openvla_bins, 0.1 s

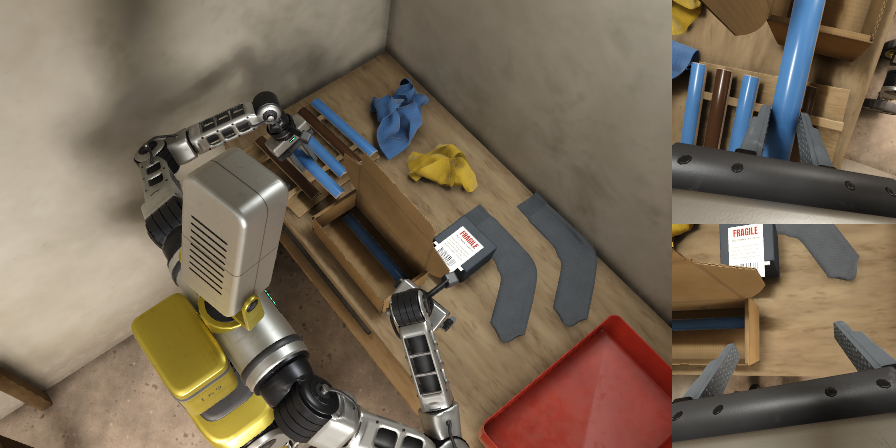R 204 172 1374, 32 8 94, 73 61 -30, 110. L -76 -162 1636, 41 53 74, -73 68 -9, 31. Base. Camera 1493, 1 -47 -88

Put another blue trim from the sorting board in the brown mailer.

128 128 128 128 128 128 255 139 140 122 128 129 129 1 128 128 128
